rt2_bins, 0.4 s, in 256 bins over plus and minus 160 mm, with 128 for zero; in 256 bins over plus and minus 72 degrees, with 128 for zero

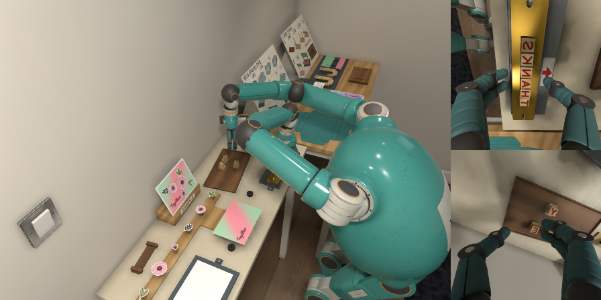R 591 -79 91, 0 2 -100, -56 83 1, 51, tips 0 -35 145, 12 33 146, -12 33 147. L 373 -120 42, 2 4 -100, 100 6 2, 57, tips 0 38 145, 12 -37 147, -12 -37 146. Base. Camera 23 935 976, 40 -67 -62, -87 -49 -3

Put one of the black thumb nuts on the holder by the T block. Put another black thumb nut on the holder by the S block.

0 128 128 128 128 128 128 152 128 128 128 128 128 128 128 128 128 128 160 163 127 132 140 139 128 128 128 128 128 128 128 128 128 128 128 128
